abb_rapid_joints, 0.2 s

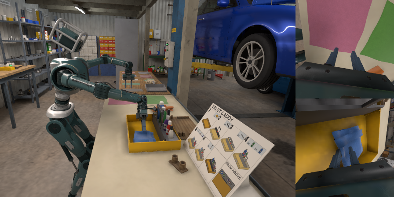R joints 84 42 -105 74 58 -93 38, 538 -426 37, -1 -64 -76, -2 -76 64, 26. L joints 104 47 -105 95 -80 85 -44, 488 235 150, -1 -1 -100, 100 -2 -1, 40. Torso joints 406. Base. Camera 363 -1432 588, 18 93 -31, 98 -17 4
T_ROB_R: MoveAbsJ [83.6,42.4,-105.3,73.8,57.8,-93.5,38.3], vmax, fine, tool0;
T_ROB_R: g_MoveTo 25.7;
T_ROB_L: MoveAbsJ [104.4,46.8,-105.1,95.4,-79.9,84.6,-44.1], vmax, fine, tool0;
T_ROB_L: g_MoveTo 40.5;
Set_torso [406.2];
Set_base [0.0,0.0,0.0];

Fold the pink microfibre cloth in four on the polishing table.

T_ROB_R: MoveAbsJ [84.4,41.5,-104.7,75.0,58.3,-95.6,39.2], vmax, fine, tool0;
T_ROB_L: MoveAbsJ [104.4,46.8,-105.1,95.4,-80.0,84.6,-44.1], vmax, fine, tool0;
